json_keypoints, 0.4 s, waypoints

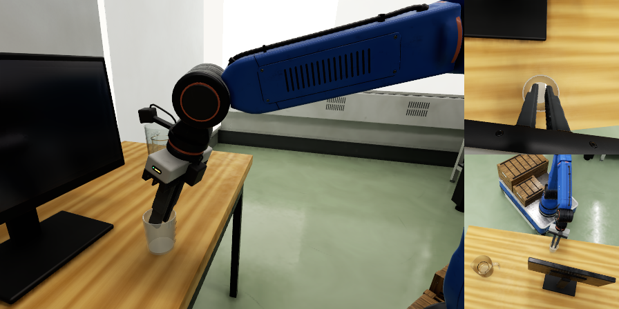R 743 -482 829, 21 -32 -92, -84 -54 -1, 14. Camera 867 -25 1130, -51 -79 -33, -85 53 4
{"arm": {"points": [717.6, -443.4, 939.9, 757.1, -472.6, 829.1, 728.7, -490.7, 828.9]}}

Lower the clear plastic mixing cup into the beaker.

{"arm": {"points": [716.8, -443.2, 936.6, 766.0, -466.5, 826.1, 719.2, -496.5, 825.5]}}
